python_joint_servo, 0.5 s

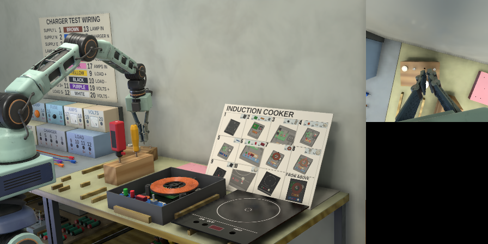R joints -8 59 10 58 -7 56 -14, 699 156 103, 11 6 -99, 49 -87 0, 7. Torso joints 378. Base. Camera -723 -1419 613, 71 67 -21, 67 -74 -7
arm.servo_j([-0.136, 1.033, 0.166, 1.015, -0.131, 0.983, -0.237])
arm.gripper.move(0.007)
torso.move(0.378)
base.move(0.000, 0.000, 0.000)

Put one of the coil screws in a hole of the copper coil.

arm.servo_j([0.016, 0.817, 0.142, 1.393, -0.098, 0.825, -0.243])
arm.gripper.move(0.000)
